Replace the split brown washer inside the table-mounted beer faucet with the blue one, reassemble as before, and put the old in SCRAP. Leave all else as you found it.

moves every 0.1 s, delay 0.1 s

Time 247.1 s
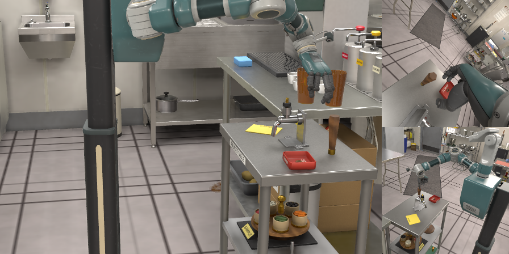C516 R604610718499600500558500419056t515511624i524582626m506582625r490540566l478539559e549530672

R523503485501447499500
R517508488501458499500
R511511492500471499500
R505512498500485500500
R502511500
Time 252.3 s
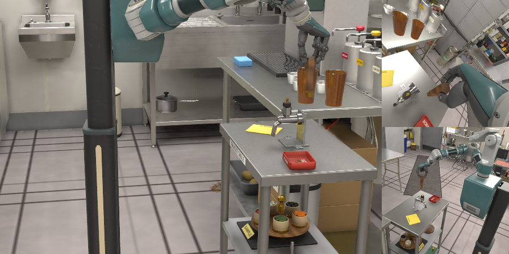C516 R590582729500600500585500553027t515525624i524566625m506567625r490543556l478542551e530518644

R462501523500491500500
R476505515
R488509508
R496508503
R498504501
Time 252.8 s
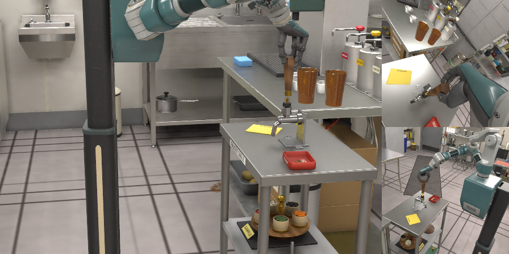C516 R579584736500600500580500560027t515525624i524566625m506567625r490543556l478542551e532518645

R499501501500499500500
hold
R499499501500500500500
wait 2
R498500502
R498501503
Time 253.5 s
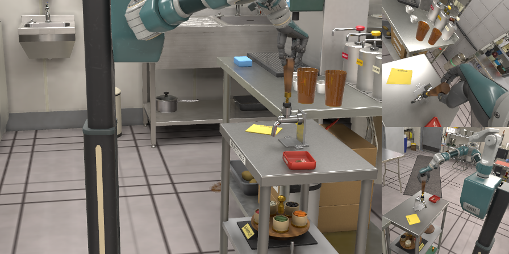C516 R579585736500600500580500560027t515525624i524566625m506567625r490543556l478542551e532519645

R498502504
R499504503
R499505502
R498505501
R498505501
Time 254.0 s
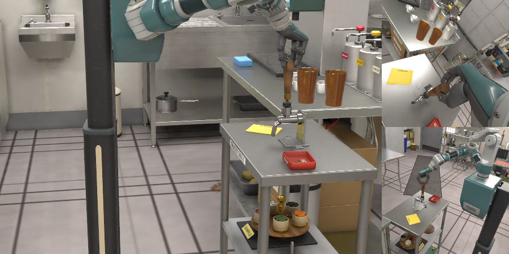C516 R579587737500600500580500560027t515525624i524566625m506567625r490543556l478542551e533519646

R498505501i497482494m499484494
R499505501
R498505502
R498499501
hold
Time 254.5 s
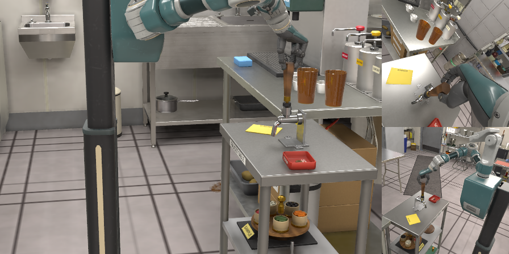C516 R579588737500600500580500560026t514526624i524566625m506567625r490543556l478542551e533520646

hold
hold
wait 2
R498500502500506500500
R498501502500513500500t504527491i497485495m500487495
R499501502500522499500t504523493i497486496m500488496
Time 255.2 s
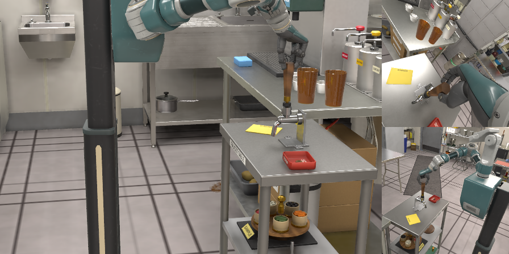C516 R579588737500600500583500556026t514525624i524566625m506567625r490543556l478542551e534520647

R499501501500531499500t504520494i498488496m501490496
R500501501499543500500t503518495i498489497m500491497
R500501501499552500500t503517496e516486544
R500501501499556499500t502516496i498490497m500492497
R501500500499557499500t502515496
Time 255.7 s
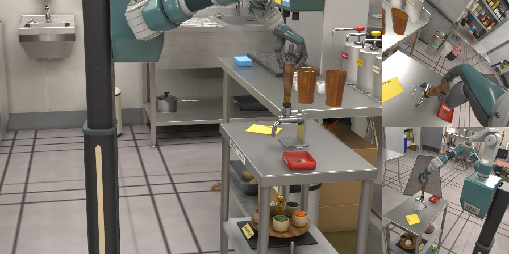C516 R580588737500600500600500500027t515525624i523567625m506567625r490543556l478542551e539516659

R500500499499558499500i499491498m500493498
R500500499499558499500t503515497e511503547
R500500500499558499500m500494498
R500500500499558499500t503515497i499492498m500494498
R500500499499558500500e503504534
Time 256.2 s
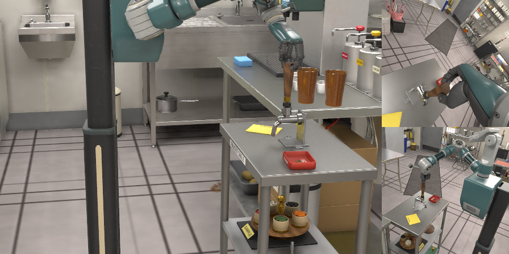C516 R580589736500600500544500410028t514524624i523566625m507567625r490543556l478542551e547517686

R500500499500558500500
R499499500500558499500t503515497e503508520
R499500500500557499500
R499500500499557499500
R499499500500558500500
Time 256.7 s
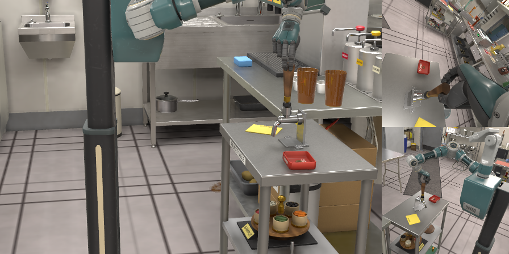C516 R580589736500600500447500416028t514524624i523566625m507567625r490543556l478542551e549521694

R499500500500558500500
R499500500500558500500
R498500500500558499500e500503471
R498500500500558499500
R498500501500558499500
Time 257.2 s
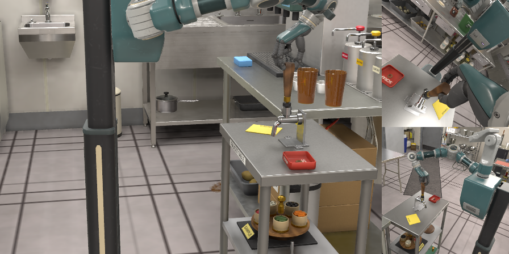C516 R579589736501600500400501501028t514524624i523567626m507567626r490543556l478542551e549524681

R499500501500558500500
R499500501500558500500
R499500501500558499500
R499500500500558499500
R499500500501554499500
